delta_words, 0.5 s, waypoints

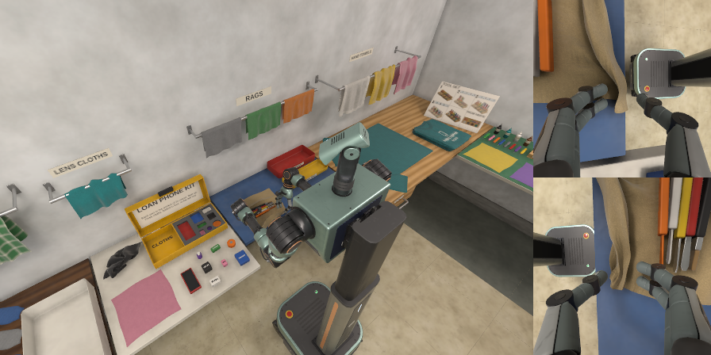R 59 1260 1062, -20 94 -28, -61 10 78, 40, tips 0 -29 146, 12 28 147, -12 28 147. L -79 1261 911, 38 92 7, 53 -16 -83, 40, tips 0 29 146, 12 -28 147, -12 -28 147. Base. Camera 2072, -2 69 73, 100 3 0

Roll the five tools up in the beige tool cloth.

R right 2 up 31 away 11 tipaway 1 cw 1 open 1t500500500i500501500m500501500 L left 16 up 35 away 7 tipaway 1 ccw 1 tipleft 3 close 1t500500500i500500500m500500500 B500500500
